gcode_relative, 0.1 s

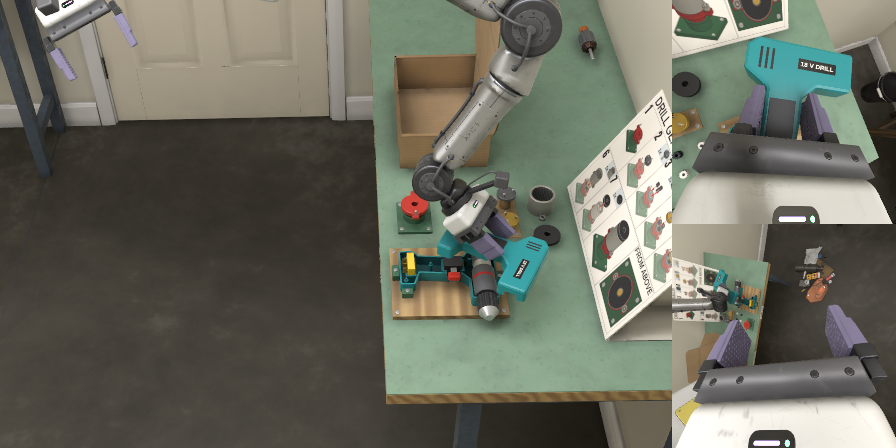R 410 -7 606, 26 57 -78, 65 -70 -29, 94. L 176 594 155, 13 78 -62, 99 -16 0, 45. Base. Camera 1435 746 1453, -66 -25 -71, -32 95 -3

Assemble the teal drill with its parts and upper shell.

T2 G91 G1 X-3.5 Y-11.3 Z0.1 A0.0 B0.0 C4.1 S35.8
